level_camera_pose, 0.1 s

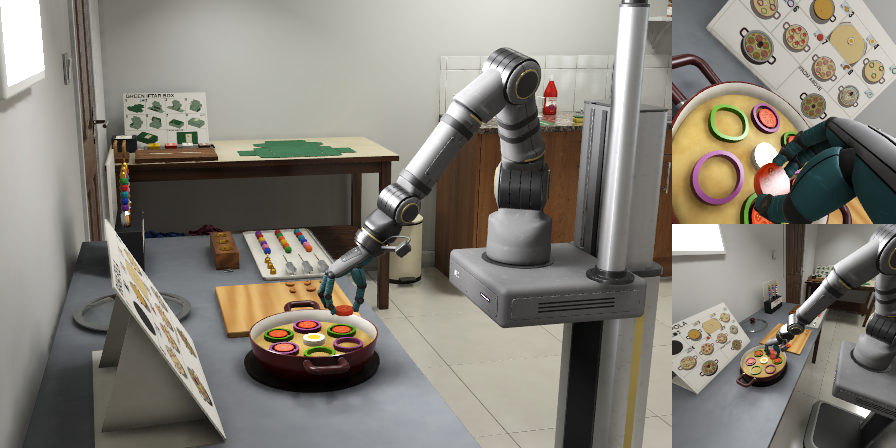R 16 514 1422, 1 100 -1, -99 1 -17, 28, tips 13 18 104, 18 60 106, 3 59 105. Base. Camera 1424, 0 24 97, 100 0 0
R504628605501600499401501483028t500500500i500500500m500500500 B500500500

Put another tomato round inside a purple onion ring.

R506635597500600500400500495014t501510498i499492498m500496499
